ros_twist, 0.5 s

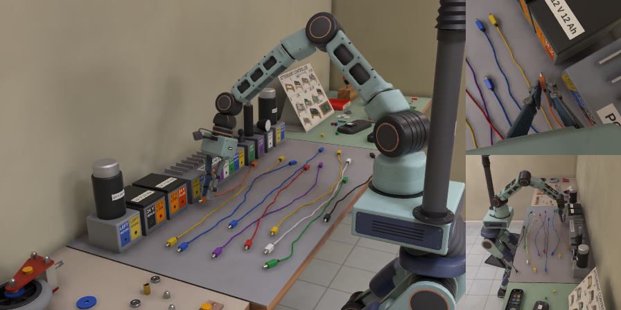R 578 76 45, 10 37 -93, 97 -25 1, 12. Base. Camera -226 1261 661, 48 -81 -33, -86 -50 -3

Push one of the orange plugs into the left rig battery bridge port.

twist: {linear: {x: -0.021, y: 0.079, z: 0.057}, angular: {x: -0.01, y: 0.01, z: -0.69}}
gripper: {position: 0.000}
cmd_vel: {linear: {x: 0.000, y: 0.000}, angular: {z: 0.000}}
